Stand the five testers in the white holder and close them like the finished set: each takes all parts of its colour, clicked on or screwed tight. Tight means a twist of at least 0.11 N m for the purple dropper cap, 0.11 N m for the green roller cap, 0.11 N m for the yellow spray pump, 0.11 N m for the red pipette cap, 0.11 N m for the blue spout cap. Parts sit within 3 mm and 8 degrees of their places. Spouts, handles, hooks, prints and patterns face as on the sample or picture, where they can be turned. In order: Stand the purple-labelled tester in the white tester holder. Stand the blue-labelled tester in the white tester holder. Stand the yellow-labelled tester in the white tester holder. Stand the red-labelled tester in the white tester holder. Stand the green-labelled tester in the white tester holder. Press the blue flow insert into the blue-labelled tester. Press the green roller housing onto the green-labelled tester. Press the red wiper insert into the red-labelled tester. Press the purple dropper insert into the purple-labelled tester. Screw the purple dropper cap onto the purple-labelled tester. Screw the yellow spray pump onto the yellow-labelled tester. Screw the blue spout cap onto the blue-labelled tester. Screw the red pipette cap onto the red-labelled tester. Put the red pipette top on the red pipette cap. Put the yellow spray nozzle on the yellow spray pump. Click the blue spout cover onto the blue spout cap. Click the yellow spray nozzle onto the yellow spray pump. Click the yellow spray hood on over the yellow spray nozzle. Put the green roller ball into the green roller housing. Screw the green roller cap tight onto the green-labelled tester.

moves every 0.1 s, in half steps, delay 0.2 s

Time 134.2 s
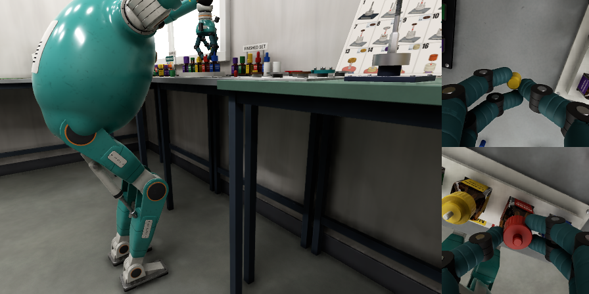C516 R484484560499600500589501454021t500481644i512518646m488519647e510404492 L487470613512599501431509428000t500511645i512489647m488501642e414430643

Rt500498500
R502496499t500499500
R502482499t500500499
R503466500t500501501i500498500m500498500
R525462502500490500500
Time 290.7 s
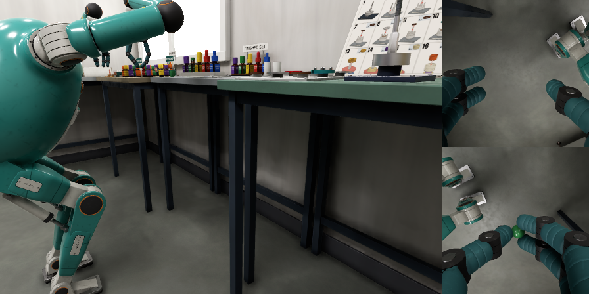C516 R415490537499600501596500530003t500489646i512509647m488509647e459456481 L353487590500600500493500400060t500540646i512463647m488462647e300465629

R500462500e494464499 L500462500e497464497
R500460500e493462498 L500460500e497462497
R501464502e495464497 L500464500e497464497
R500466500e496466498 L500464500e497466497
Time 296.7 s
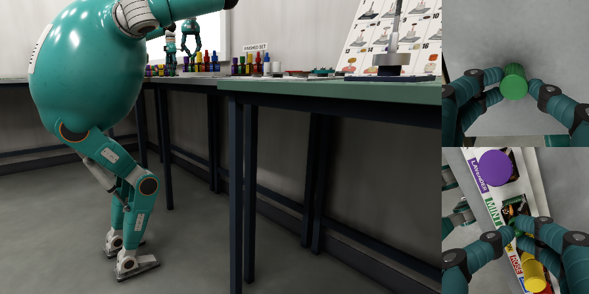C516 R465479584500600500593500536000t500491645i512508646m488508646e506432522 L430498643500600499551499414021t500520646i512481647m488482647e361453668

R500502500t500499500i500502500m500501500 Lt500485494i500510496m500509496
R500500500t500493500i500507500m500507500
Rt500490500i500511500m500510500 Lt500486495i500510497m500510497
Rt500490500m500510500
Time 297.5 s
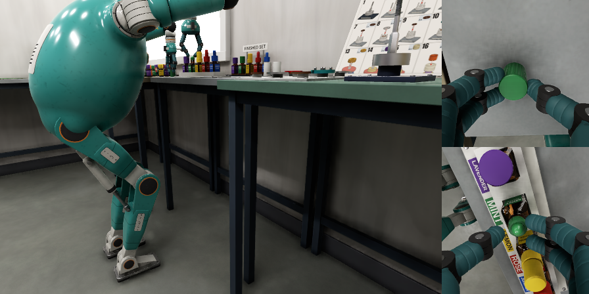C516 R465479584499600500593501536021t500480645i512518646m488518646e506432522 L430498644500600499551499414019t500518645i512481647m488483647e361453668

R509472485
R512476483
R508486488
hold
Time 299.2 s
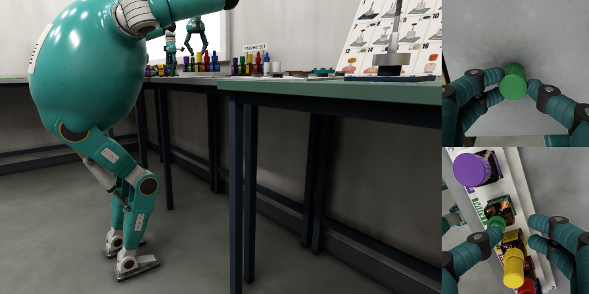C516 R470478586499600500593500536024t500479645i512521646m488520646e507432522 L430497644500600499551499414019t500518645i512481647m488483647e361453668

hold
R503510500
hold
Rt500498501
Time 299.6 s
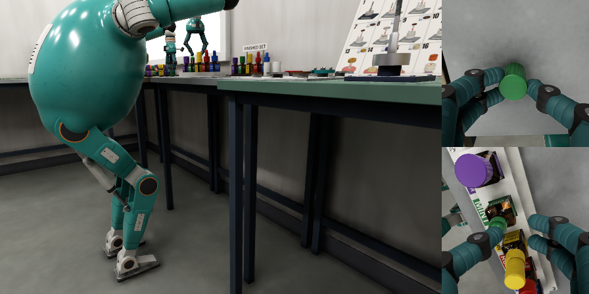C516 R470478586499600500593501536024t500479645i512521646m488520646e507433522 L430498643500600499551499414019t500518645i512481647m488483647e360453668

R504514499
R506518498
R506522498t500499502
R506524498
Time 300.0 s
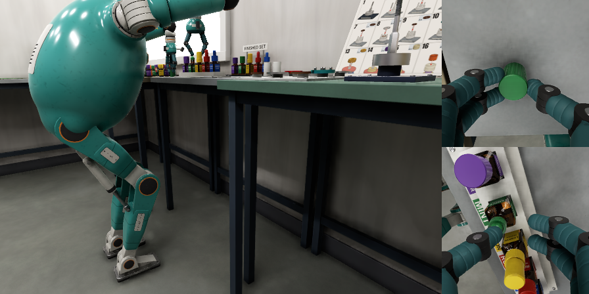C516 R470478586499600500593501536025t500478645i512521646m488520646e507433521 L430498643500600499551499414019t500518645i512481647m488483647e361453668

R506526498
hold
hold
R506510498 L506486498500492500500
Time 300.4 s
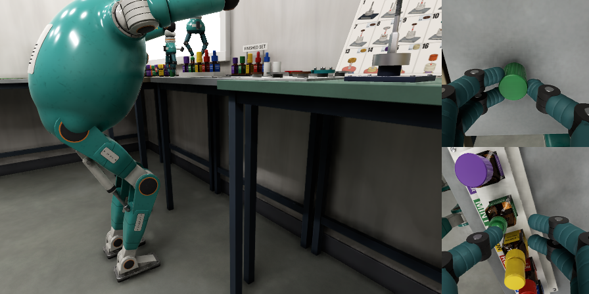C516 R470478586498600501593502536024t500479645i512521646m488520646e507433521 L430497643500600499551499414019t500518645i512481647m488483647e360453668

R508494494t500492502i500505500m500506500 L511472491500484500500
R515480477t500482501i500513500m500514500 L518462475500476500500e531484500
R521468454t500479500i500517500m500517500 L524458457500468500500t500488496m500511496e546476499
R531468430t500487499 L532454442500464500500e559464496
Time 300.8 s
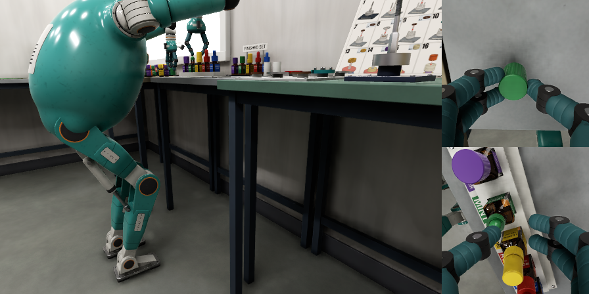C516 R471477585498600500593502535030t500475647i512522646m488522646e507433521 L432494642500600499558499419019t500518645i512481647m488483647e362452668

R539472416t500496499i500508500 L539452431500464500500e568450491
R544476412 L544452427500464500500e575448487
R543478410e508492400 L543454426500464500500e577452480
R541478412 L543456426500464500500e576454473
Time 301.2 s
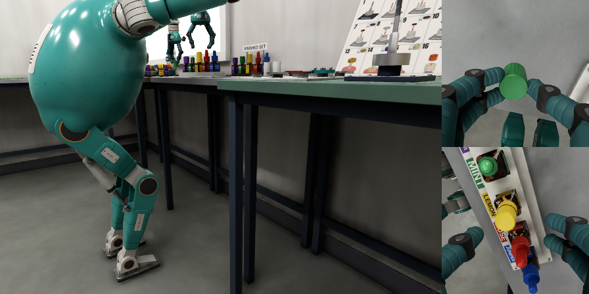C516 R479470570499600501593500536060t500460646i512537646m488537646e510430506 L439483629500600499577500437019t500519645i512482647m488483647e374444667

R539478413 L544458425500464500500e580460468
R538482417 L544464422497466500500e575456462
R536484424 L544464422497466500500e567446455
R530486436 L546466423500464500500
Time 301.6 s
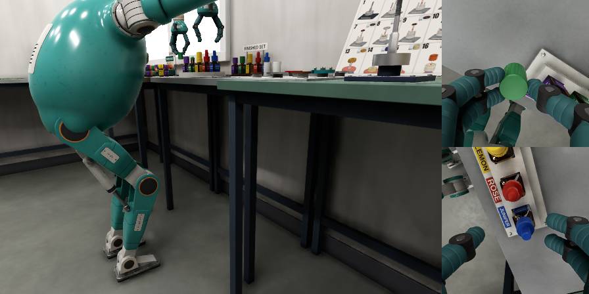C516 R488466550499600501593500536060t500460646i512538646m488537646e511429484 L449474612499600500592501460019t500519645i512482647m488483647e392435661

R525488448 L544472422500464500500
R518492462 L543480426500464500500
R512494474 L540488433499464498500
R507496486 L532500445499464498500
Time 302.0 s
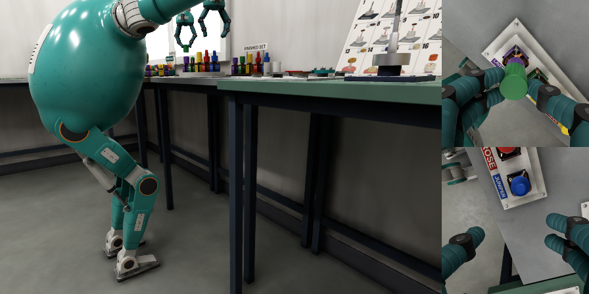C516 R494462537499600501593500536060t500460646i512538646m488537646e508429468 L459467595499600500599501486019t500519645i512482647m488483647e407425651

R502500496 L524512457500464500500
L517520473500464500500
L508524488499460498500
L502516496499440498500
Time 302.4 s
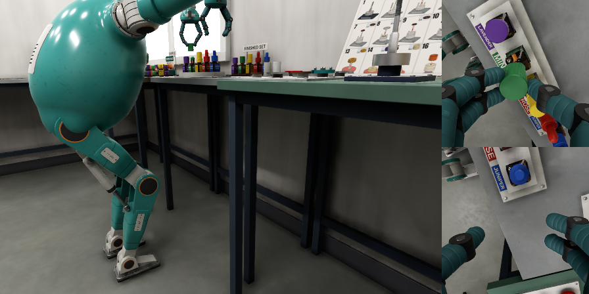C516 R496462534499600501593500536060t500460646i512538646m488537646e506429464 L465468584499600500599501513019t500519645i512482647m488483647e417422641

L500506500500416500500
L500498500500404500500e488470495
L500498500500402500500
L500500500500402500500
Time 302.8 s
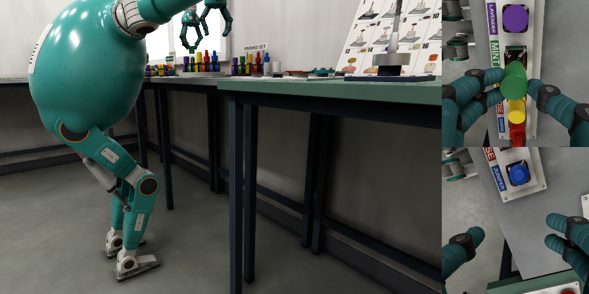C516 R496462535499600500593500536060t500460646i512538646m488537646e506429464 L466471583499600499580501560019t500519645i512482647m488483647e418421640

L500502500498402501500
L500500500500402500500
L500498500500408500500
L500500500500442500500
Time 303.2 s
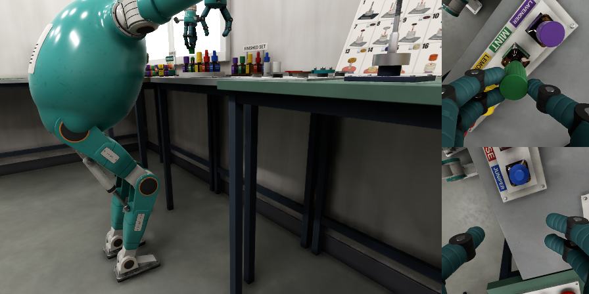C516 R496462535499600500593500536060t500460646i512538646m488537646e506429464 L466471583499600499518501598019t500519645i512482647m488483647e415415639

L500500500
hold
hold
L501506502500500500500
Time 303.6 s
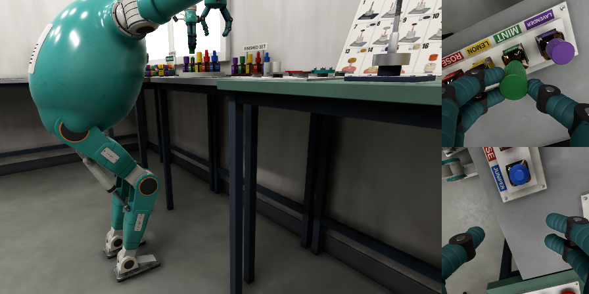C516 R496462535499600500593500536060t500460646i512538646m488537646e506429464 L466470583500600499483501599019t500519645i512482647m488483647e414412638

L503512503
L503516503
L500518500
L500520500
L500522500
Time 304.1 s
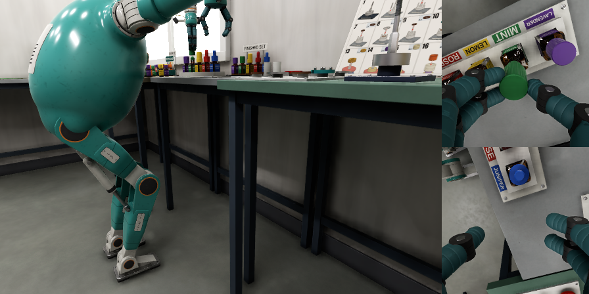C516 R496462535499600500593500536060t500460646i512538646m488537646e506429464 L466473583500600499483501599019t500519645i512482647m488483647e415413639

L500522500
L500518500
L500516500
L500514500
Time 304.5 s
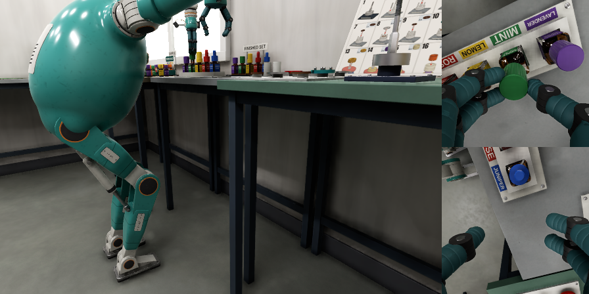C516 R496462535499600500593500536060t500460646i512538646m488537646e506429464 L466477583499600499483501599019t500519645i512482647m488483647e415415639

hold
hold
L500502500501544502500t500484493i500513495m500513495
L500504500500588500500t500473487i500522491m500521491e507514502
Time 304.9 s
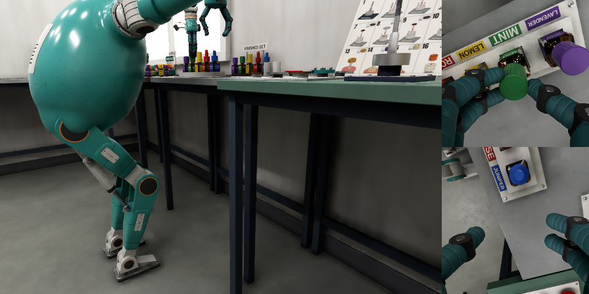C516 R496462535499600500593500536060t500460646i512538646m488537646e506429464 L466480583500600499483501599019t500519645i512482646m488483647e416417640

L503504500500606500500t500466481i500528487m500527487
L502502499500608500500t500466480m500527487
L502502499500608500500i500528487
L502502499500608500500
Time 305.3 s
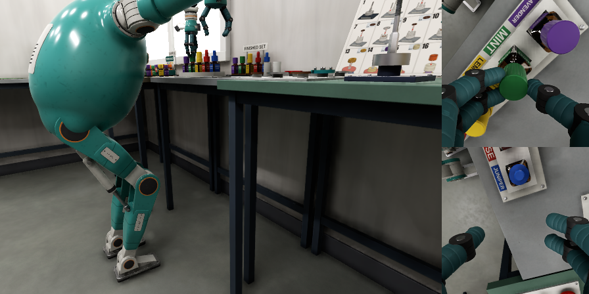C516 R496462535499600500593500536060t500460646i512538646m488537646e506429464 L466480583499600499534501594017t500518645i512482646m488484646e417419640

L500502497500608500500t500467481
L499502498502608499500
L499502498502608499500
L502502499500608500500e506514501
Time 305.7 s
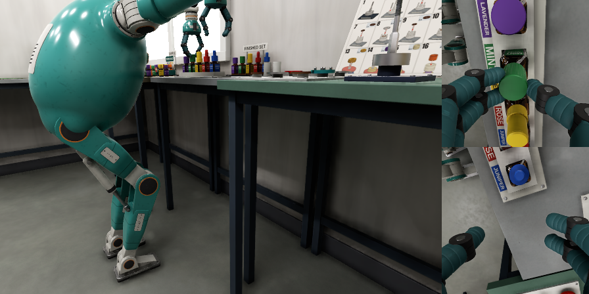C516 R496462535499600500593500536060t500460646i512538646m488537646e506429464 L467480583499600499592501540017t500517645i512482646m488484646e419425641

L500502500500608500500
L499502498500606500500
L499502498500606500500
L499502498500608500500
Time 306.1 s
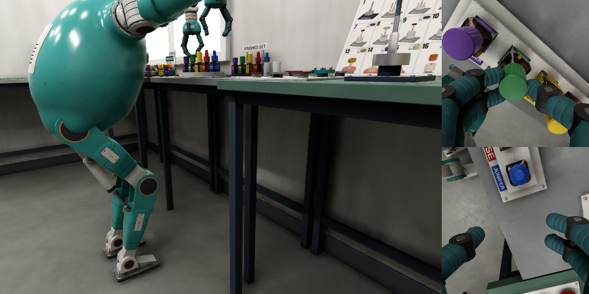C516 R496462535500600500593500536060t500460646i512538646m488537646e506429464 L466480583499600500592501460017t500517645i512482646m488484646e420429642

L497502500500608500500
L498502501499608498500
L498502501500608500500
L498502501500606500500e500506503
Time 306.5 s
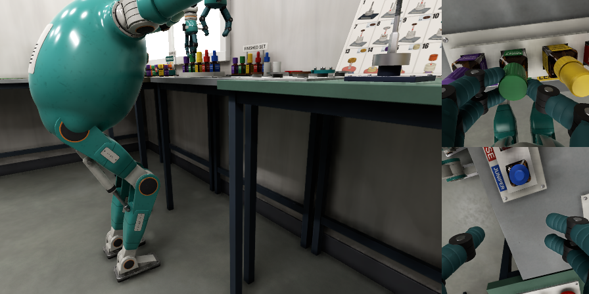C516 R496462535499600500593500536060t500460646i512538646m488537646e506429464 L466480582499600500535500406017t500517645i512482646m488484646e422433642

L498502501500606500500e495490504
L498502501500608500500
L498502501500608500500e500508503
L498502501498608501500e497498503
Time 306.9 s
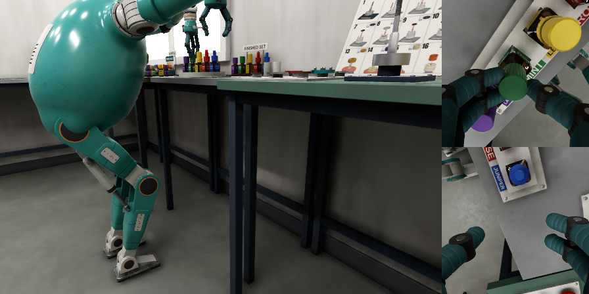C516 R496462535499600500593500536060t500460646i512538646m488537646e507429464 L466480583500600500457500410017t500517645i512482646m488484646e422435642

L500502503500608500500e497490503
L500502503500608500500
L500502503500608500500
L501502502501606502500t500474487i500522491m500521491
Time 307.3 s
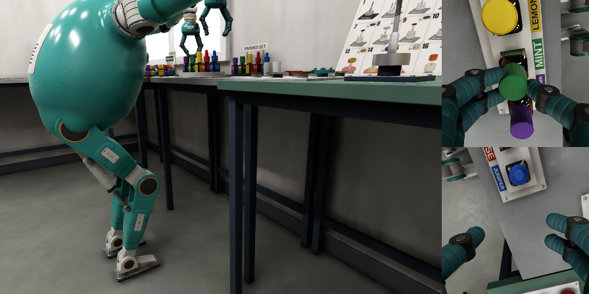C516 R496462535500600500593500536060t500460646i512538646m488537646e506429464 L465480583500600499405500469017t500517645i512482646m488484646e421435643

L501502502501606502500t500491497i500508498m500507498e504512499
L501502502501600502500t500501500i500499500m500499500
L501502502500564500500t500502500i500498500m500498500
Lt500503500i500497500m500497500
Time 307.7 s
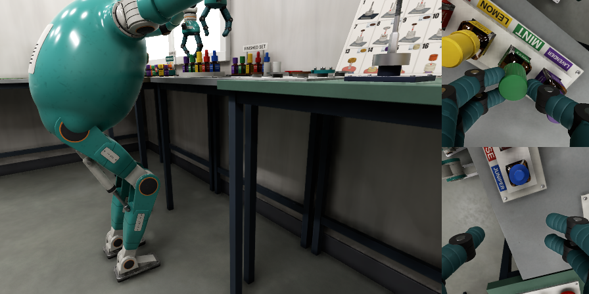C516 R496462535499600500593500536060t500460646i512538646m488537646e506429464 L466480583500600499412500547018t500518645i512482646m488484646e422438643

Lt500503500i500496500m500496500
Lt500503500
L500500500501496502500
L497500500500460500500m500498500
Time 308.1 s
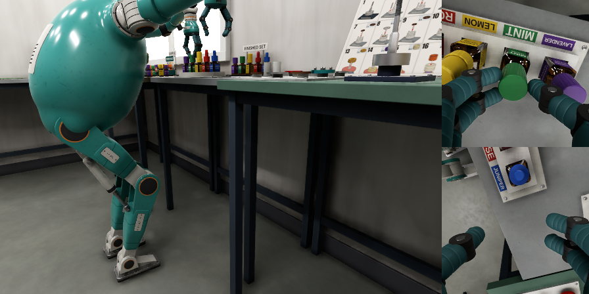C516 R496462535499600500593500536060t500460646i512538646m488537646e506429464 L466481583500600499429501570025t500521645i512478647m488480647e422439643

L497498497500418500500t500501500m500498500
L497498497500396500500t500501500
L497500497500392500500e494476499
L500500497499392498500t500501500
